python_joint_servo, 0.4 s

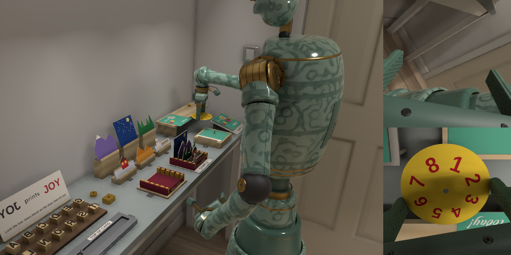R joints 43 38 -36 85 92 -122 53, 499 -324 903, 1 0 -100, -24 97 0, 107. L joints -14 33 -32 73 -56 59 -117, 212 145 720, 33 -91 -25, -65 -41 64, 110. Torso joints 390. Base. Camera -226 1226 1508, 42 -83 -37, -89 -46 4
right.servo_j([0.750, 0.670, -0.633, 1.482, 1.609, -2.134, 0.922])
right.gripper.move(0.107)
left.servo_j([-0.248, 0.568, -0.566, 1.281, -0.974, 1.026, -2.037])
left.gripper.move(0.110)
torso.move(0.390)
base.move(0.000, 0.000, 0.000)

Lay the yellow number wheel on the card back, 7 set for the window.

right.servo_j([0.640, 0.735, -0.663, 1.709, 1.647, -2.142, 0.331])
right.gripper.move(0.104)
